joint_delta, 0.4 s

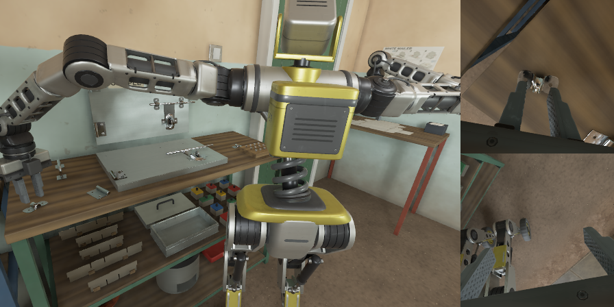R joints 120 89 -96 126 -75 109 -140, 292 -362 254, 0 0 -100, 0 -100 0, 110. L joints 70 124 -119 64 125 -56 -2, -44 719 39, 0 0 -100, 95 -31 0, 27. Torso joints 382. Base. Camera -603 198 415, 93 -4 -36, -2 -100 6

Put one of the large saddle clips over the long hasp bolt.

R500500500500500500499500 L534483456482503518500500 B500500500
